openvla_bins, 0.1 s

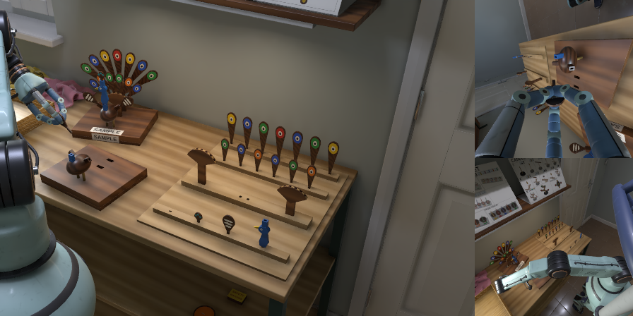R -505 -111 1425, 66 75 5, -18 9 98, 0, tips 0 -7 146, 6 1 146, -8 6 147. Base. Camera 919, 3 -83 -56

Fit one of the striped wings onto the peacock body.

122 135 133 127 129 126 48 128 128 128 128 128 128 128 128 128 128 128 128
